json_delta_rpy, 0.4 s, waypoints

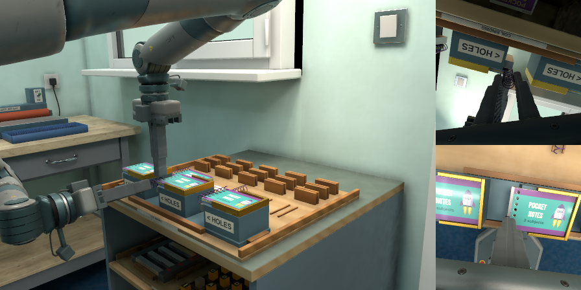R 533 79 101, 1 0 -100, 0 -100 0, 0. L 479 78 74, 100 0 0, 0 91 -41, 20. Base. Camera 44 -651 360, 66 71 -23, 73 -68 -3

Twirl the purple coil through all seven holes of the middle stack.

{"right": {"position": {"x": 0.0, "y": -0.1, "z": 0.0}}, "left": {"position": {"x": 2.3, "y": -0.5, "z": 0.2}, "rotation": {"roll": 60.3, "pitch": -0.5, "yaw": -0.2}, "grip": 0.14}}
